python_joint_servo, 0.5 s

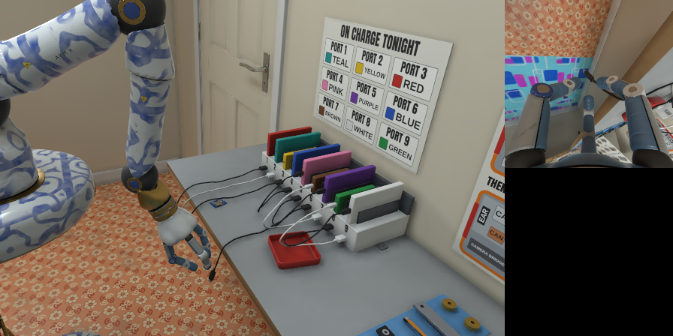R joints 21 55 2 137 10 -41 -12, 419 -149 757, 42 -25 -87, 85 -25 47, 28, tips 0 -22 147, 19 11 147, -19 11 146. Torso joints 577. Base. Camera 198 -784 1367, 42 77 -47, 89 -46 4
arm.servo_j([0.375, 0.957, 0.042, 2.383, 0.182, -0.708, -0.213])
arm.gripper.move(0.028)
arm.move_thumb(0.000, -0.022, 0.147)
arm.move_index(0.019, 0.011, 0.147)
arm.move_middle(-0.019, 0.011, 0.146)
torso.move(0.577)
base.move(0.000, 0.000, 0.000)

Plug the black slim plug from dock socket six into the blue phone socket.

arm.servo_j([0.329, 0.980, 0.036, 2.360, 0.260, -0.712, -0.210])
arm.move_thumb(0.000, -0.021, 0.147)
